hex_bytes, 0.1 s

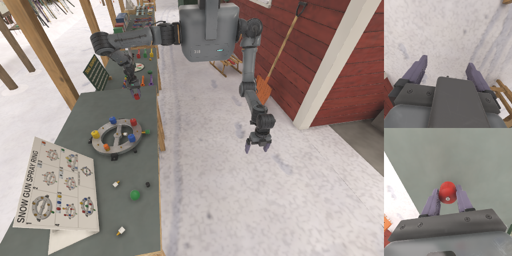R -451 760 1184, 0 100 0, -99 0 -17, 38. L 332 784 643, 0 100 0, -100 0 -8, 94. Base. Camera 832, -2 69 73, 100 3 0

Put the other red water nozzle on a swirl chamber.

90B8827D07FF7FD675A60800800800800800800000800800800
